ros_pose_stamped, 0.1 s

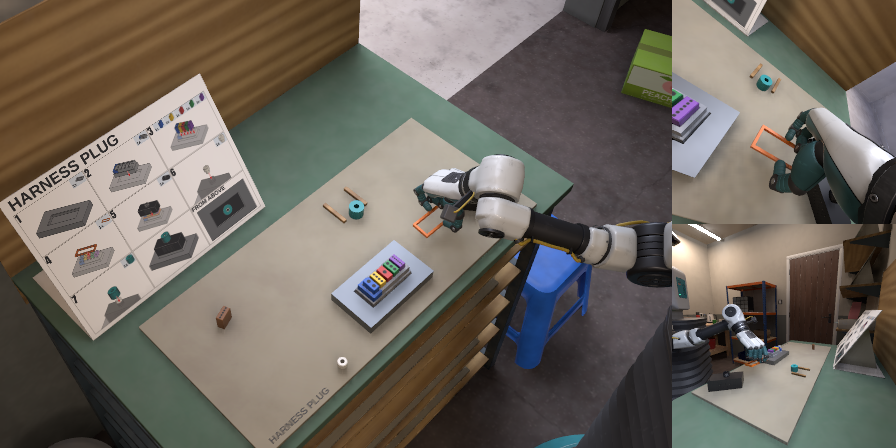R 486 -385 50, -1 1 -100, 73 -68 -1, 20, tips 17 22 107, 17 70 108, 6 44 67, -10 40 59, -21 40 54. Base. Camera 607 535 1247, 5 -59 -80, -100 -9 1
pose: {position: {x: 0.4859, y: -0.3850, z: 0.0497}, orientation: {x: -0.916, y: -0.401, z: 0.003, w: 0.006}}
gripper: {position: 0.0201}
thumb: {thumb_x: 0.0170, thumb_y: 0.0216, thumb_z: 0.1071}
index: {index_x: 0.0169, index_y: 0.0698, index_z: 0.1077}
middle: {middle_x: 0.0062, middle_y: 0.0437, middle_z: 0.0665}
ring: {ring_x: -0.0095, ring_y: 0.0403, ring_z: 0.0588}
little: {little_x: -0.0207, little_y: 0.0399, little_z: 0.0535}
base: {forward: 0.0000, left: 0.0000, turn_left: 0.000}

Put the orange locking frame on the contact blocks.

pose: {position: {x: 0.5105, y: -0.3477, z: 0.0821}, orientation: {x: -0.912, y: -0.409, z: 0.016, w: 0.011}}
gripper: {position: 0.0052}
thumb: {thumb_x: 0.0170, thumb_y: 0.0287, thumb_z: 0.1049}
index: {index_x: 0.0180, index_y: 0.0621, index_z: 0.1048}
middle: {middle_x: 0.0062, middle_y: 0.0437, middle_z: 0.0643}
ring: {ring_x: -0.0096, ring_y: 0.0412, ring_z: 0.0574}
little: {little_x: -0.0210, little_y: 0.0404, little_z: 0.0521}
base: {forward: -0.0001, left: -0.0001, turn_left: 0.000}
